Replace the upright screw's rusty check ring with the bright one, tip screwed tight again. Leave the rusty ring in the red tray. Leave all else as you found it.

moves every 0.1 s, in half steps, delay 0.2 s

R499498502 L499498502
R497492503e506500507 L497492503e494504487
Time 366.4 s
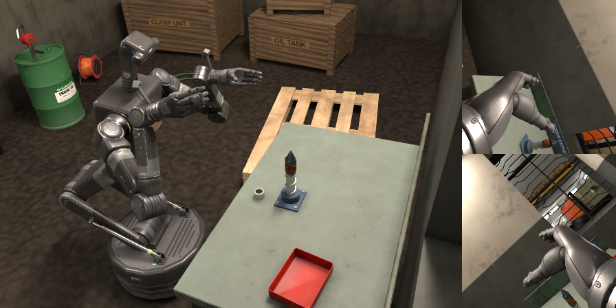C536 R465653541592483535526459412096t515488623i521606624m504606625r487607622l472604602e412743512 L503690632556485419417485446096t515512623i521394624m504394625r487393622l472396602e465762693

R493480504499500498500e514496521 L494480502499500498500e482508459
R490466503e516486533 L494466502e469502442
R492456502e516476539 L494454502e459488439
R495446504e514466540 L495446504e460474441
R497442503e513460538 L497444503e462466442
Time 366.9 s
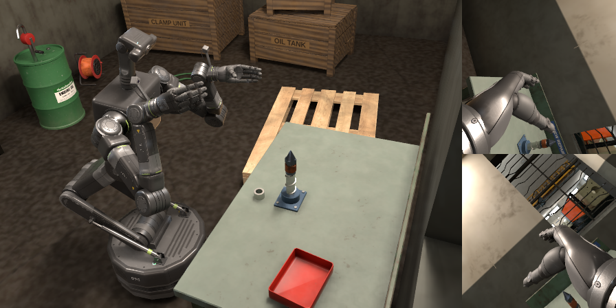C536 R464647542592482535525459413096t515488623i521606624m504606625r487607622l472604602e415740518 L503683632556484419417485446096t515512623i521394624m504394625r487393622l472396602e460762683

R501448502e508462533 L499448502e466464454
R501454502e500466529 L500454500e467464466
R501456502e497468526 L501458502e467464472
R499458502e497468526 L499458502e467466474
R499456502e497466526 L499456502e469462474
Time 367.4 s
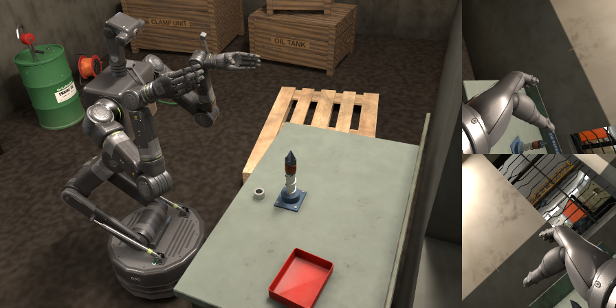C536 R464634542592482535525459413096t515488623i521606624m504606625r487607622l472604602e417729527 L502670632556485419417485446096t515512623i521394624m504394625r487393622l472396602e451752671

R500454500e499464525 L500454500e471460471
R500456500e498464523 L500458500e471460473
R501458502e498466523 L501458502e471460473
R501458502e502464527 L501460502e472458469
R501458502e503464526 L501460502e472458467
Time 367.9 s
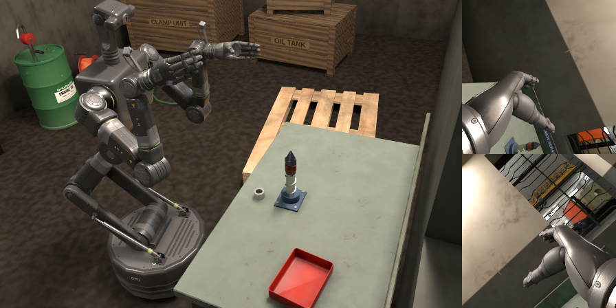C536 R464622542592482535525459413096t515488623i521606624m504606625r487607622l472604602e416720533 L503659632556485419417485446096t515512623i521394624m504394625r487393622l472396602e444741664

R501462502e504466528 L501462502e470458463
R501468502e500472529 L499468502e467462464
R501480502e501482531 L498480501e463470465
R501490502500500500500e503492524 Le472484467
Re506498513
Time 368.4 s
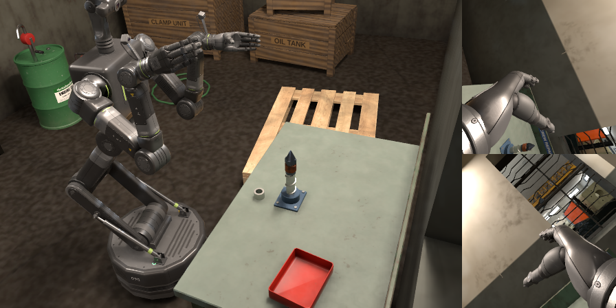C536 R465614541592482535525459413096t515488623i521606624m504606625r487607622l472604602e417712541 L503651632556485419417485446096t515512623i521394624m504394625r487393622l472396602e435731655

hold
hold
hold
L499496502501500502500 B501499500
B505496498
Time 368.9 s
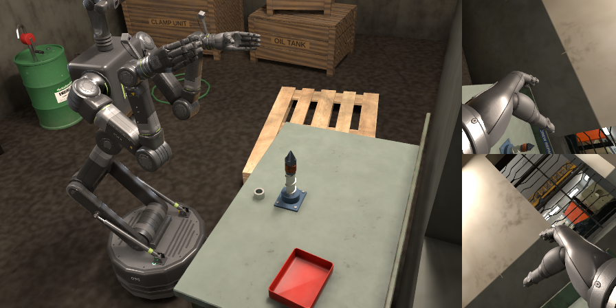C536 R465614541592482535525459412096t515488623i521606624m504606625r487607622l472604602e417712542 L503651632556485419417485446096t515512623i521394624m504394625r487393622l472396602e433731653

L499498502500500500500 B513491495
R501500498 B522484492
R506502492501500502500 B530477490
B537471487
R503502491 B542467485
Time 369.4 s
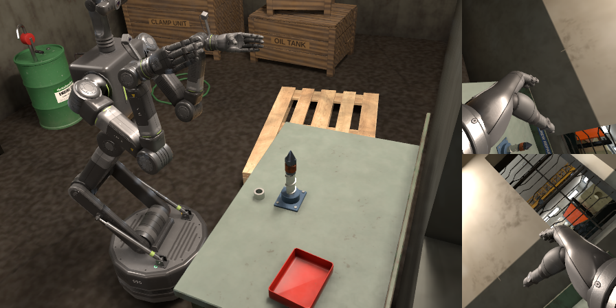C536 R469614532593482533524459412096t515488623i521606624m504606625r487607622l472604602e422712532 L509651622554485418416485447096t515512623i521394624m504394625r487393622l472396602e441731642

B547464483
B550462482
B552460482
L501498497 B552460482
B552460482
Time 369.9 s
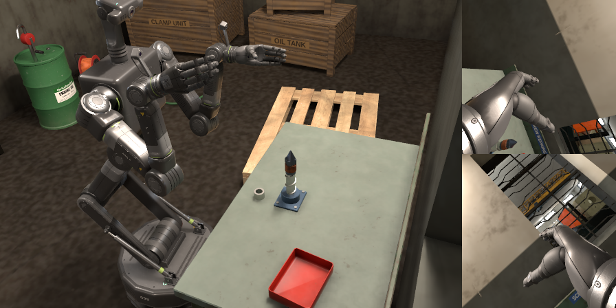C536 R481614498595483527518459411096t515488623i521606624m504606625r487607622l472604602e434712502 L527651585549485414413485453096t515512623i521394624m504394625r487393622l472396602e460730611

B548463483
B544466484
B539469486
B532475488
B526481491
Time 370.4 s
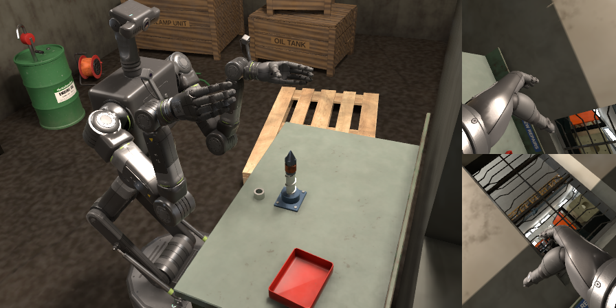C536 R491614463596483521512459410096t515488623i521606624m504606625r487607622l472604602e444712472 L542651547544485411410485458096t515512623i521394624m504394625r487393622l472396602e476730578

B518487494
B508493497
hold
hold
hold
